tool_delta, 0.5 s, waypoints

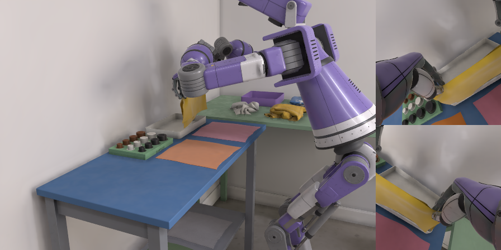R 58 296 1673, 0 100 0, -91 0 40, 1, tips 16 38 123, 21 53 126, 4 55 125, -12 49 122. L -24 297 1503, 0 100 0, 88 0 -48, 0, tips 15 -43 123, 22 -54 126, 4 -57 124, -12 -51 122. Base. Camera 484, -1 27 96, 100 2 0

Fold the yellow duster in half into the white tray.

R493519518500500500499t500511496i499492497m499497499r500501500 L505480520500500500500t501491496i498511496m500500500r500499500 B500500500
